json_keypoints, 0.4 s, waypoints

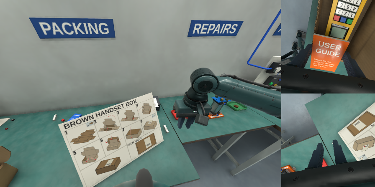R 372 -172 221, 1 0 -100, -5 100 0, 24. L 144 615 126, 10 -13 -99, 94 32 5, 74. Base. Camera 118 3 554, 82 2 -57, 3 -100 0
{"right": {"points": [371.0, -171.8, 340.6, 373.1, -193.7, 220.6, 371.1, -149.9, 220.6]}, "left": {"points": [132.1, 630.3, 244.3, 188.8, 630.2, 128.5, 99.7, 599.5, 123.3]}, "base": [0.0, 0.0, 0.000]}

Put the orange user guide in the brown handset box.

{"right": {"points": [371.1, -171.8, 340.6, 373.2, -193.8, 220.6, 371.2, -150.0, 220.6]}, "left": {"points": [122.2, 673.0, 235.4, 176.6, 671.4, 119.0, 89.6, 641.8, 115.1]}, "base": [-0.1, 0.2, 0.000]}
